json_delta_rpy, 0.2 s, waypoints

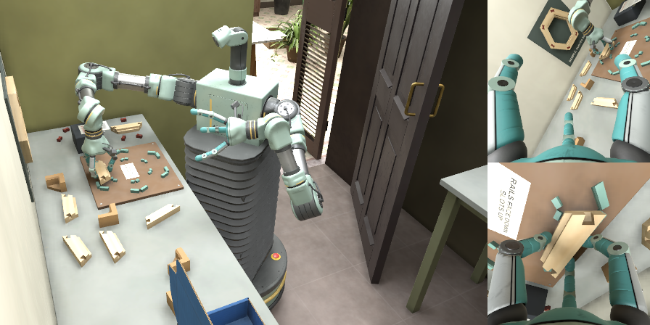R 433 -361 43, 0 -2 -100, 78 -63 1, 46, tips 0 -37 147, 23 16 145, -23 16 145. L 403 47 299, 36 -92 -15, -89 -29 -36, 142, tips 0 82 147, 71 -41 147, -71 -41 147. Base. Camera 1491 660 1013, -77 -32 -55, -41 91 5

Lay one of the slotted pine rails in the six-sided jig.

{"right": {"position": {"x": 0.3, "y": 0.0, "z": -10.9}, "rotation": {"roll": -0.1, "pitch": -0.4, "yaw": -0.5}, "grip": 0.22, "thumb": {"thumb_x": 0.0, "thumb_y": 11.0, "thumb_z": -2.5}, "index": {"index_x": -2.3, "index_y": -6.9, "index_z": -1.4}, "middle": {"middle_x": 3.1, "middle_y": -7.7, "middle_z": -2.0}}, "left": {"position": {"x": -0.1, "y": 0.2, "z": 0.1}, "rotation": {"roll": -0.1, "pitch": -0.1, "yaw": 0.0}}, "base": {"forward": 0.0, "left": -0.1, "turn_left": 0.0}}
